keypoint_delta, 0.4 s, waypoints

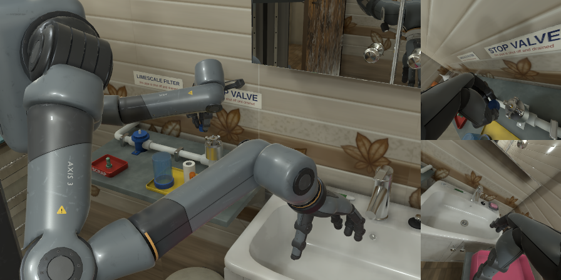R 173 603 715, 0 100 1, 82 0 57, 96, tips 17 -13 122, 29 106 123, 6 107 125, -18 107 121. L -52 661 1309, -1 100 1, 40 1 -91, 16, tips 17 -30 123, 25 -65 125, 6 -61 123, -14 -43 56. Base. Camera 819, -2 48 88, 100 5 0

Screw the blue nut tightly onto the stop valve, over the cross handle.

R499500500 L527510510497500513506501484t502484495i499511497m500505498r500500500 B500500500
